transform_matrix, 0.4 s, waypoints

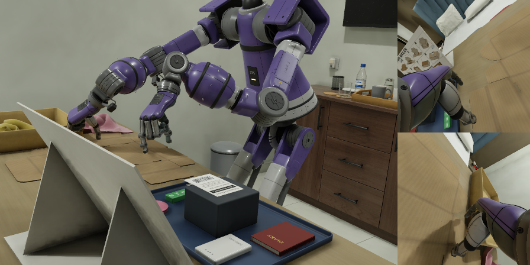R 631 -163 38, -22 -35 -91, 92 -37 -8, 55, tips 15 -1 125, 15 94 125, 6 44 74, -10 40 66. L 546 186 98, -13 12 -98, -94 -33 8, 54, tips 15 0 124, 15 -94 125, 6 -43 75, -10 -40 66. Base. Camera 1086 1148 417, -56 -79 -25, -82 57 4
right matrix: 0.309 0.925 -0.224 0.631 0.860 -0.372 -0.349 -0.163 -0.406 -0.085 -0.910 0.038; gripper: 0.055; thumb: 0.015 -0.001 0.125; index: 0.015 0.094 0.125; middle: 0.006 0.044 0.074; ring: -0.010 0.040 0.066
left matrix: 0.314 -0.941 -0.126 0.546 -0.936 -0.329 0.123 0.186 -0.157 0.080 -0.984 0.098; gripper: 0.054; thumb: 0.015 0.000 0.124; index: 0.015 -0.094 0.125; middle: 0.006 -0.043 0.075; ring: -0.010 -0.040 0.066
base: 0.000 0.000 0.000

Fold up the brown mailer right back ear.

right matrix: 0.305 0.927 -0.217 0.631 0.864 -0.365 -0.347 -0.163 -0.401 -0.082 -0.913 0.038; index: 0.015 0.094 0.126; middle: 0.006 0.044 0.073; ring: -0.010 0.041 0.066
left matrix: 0.357 -0.923 -0.145 0.562 -0.917 -0.375 0.132 0.142 -0.176 0.085 -0.981 0.041; thumb: 0.015 0.000 0.125; middle: 0.007 -0.043 0.074
base: -0.001 0.000 0.000
